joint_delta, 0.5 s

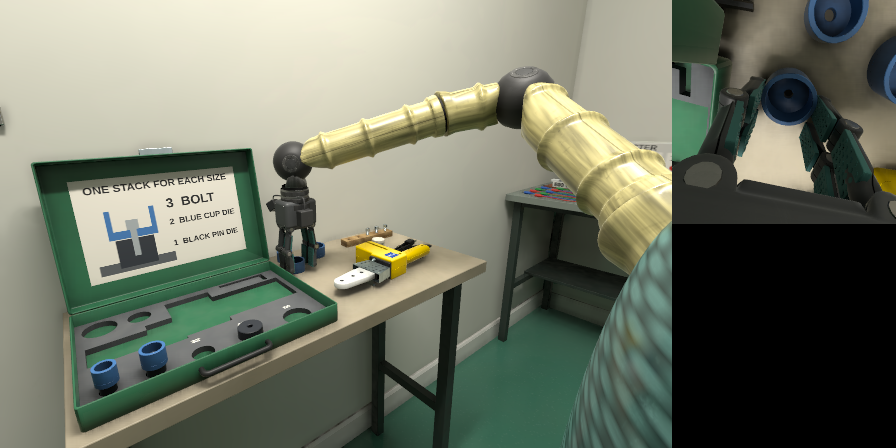R joints 132 48 43 101 -65 -74 52, 748 -335 831, 1 0 -100, -25 -97 0, 47. Torso joints 406. Base. Camera 202 214 1142, 59 -76 -28, -79 -61 -2

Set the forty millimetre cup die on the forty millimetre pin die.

R521501500510510488505490 B500500500
